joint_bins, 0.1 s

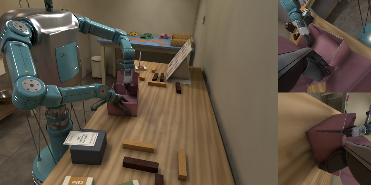R joints 57 44 -81 103 41 -27 -41, 515 -103 28, 71 2 -71, -10 99 -7, 11, tips 13 38 124, 21 64 123, 4 65 123. L joints 74 38 -89 102 69 -56 -21, 463 115 44, 15 25 -96, -13 96 23, 0, tips 15 -38 123, 22 -51 125, 4 -50 125. Torso joints 323. Base. Camera 729 -913 576, -17 87 -46, 97 22 5

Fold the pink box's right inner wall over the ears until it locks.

128 128 128 128 128 128 128 0 128 128 128 128 128 128 128 128 128 128 128 128 128 128 128 128 0 128 128 128 128 128 128 128 128 128 128 128 128 128
